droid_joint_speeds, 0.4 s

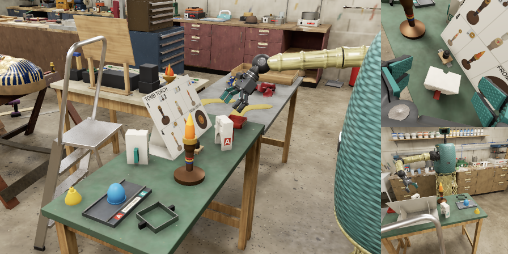R joints 151 94 20 105 110 50 -43, 660 -557 206, 45 47 -76, 72 -70 -1, 112. Torso joints 806. Camera 219 790 733, 39 -83 -41, -90 -43 1

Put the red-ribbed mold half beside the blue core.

[-0.14, -0.01, 0.05, -0.01, 0.03, -0.06, -0.11, 0.00, 0.001]
